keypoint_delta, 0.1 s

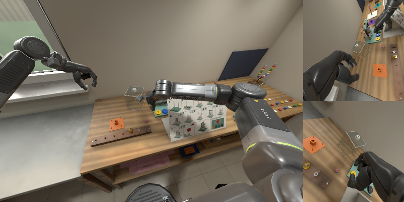R -7 454 441, 0 100 0, -41 0 91, 16, tips 17 26 106, 17 69 108, 6 44 74, -10 40 66, -22 39 59. L -323 299 442, 0 100 0, -64 0 -77, 27, tips 15 -26 125, 24 -68 125, 6 -68 125, -10 -40 66, -21 -39 59. Base. Head -15 42. Camera 632, 0 68 74, 100 0 0

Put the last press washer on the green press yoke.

R477523459500500495499500504t500499499i500500500m500500500r500500500l500500500 L500500500502500504496500497t500500500i500500500m500500500r500500500l500500499 B500500500
